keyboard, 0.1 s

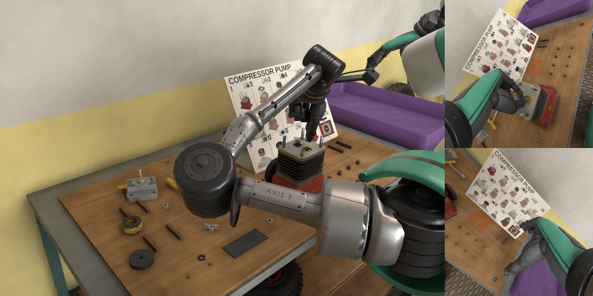R 478 292 1019, -1 100 0, -77 0 64, 96, tips 15 -12 123, 21 106 124, 4 106 125, -13 107 122, -28 104 102. L 212 369 797, -1 100 0, -4 0 -100, 2, tips 15 -34 124, 16 -57 126, 6 -45 63, -10 -42 56, -22 -42 51. Base. Camera 578, 0 46 89, 100 -1 0

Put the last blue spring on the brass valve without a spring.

L> f3 x2
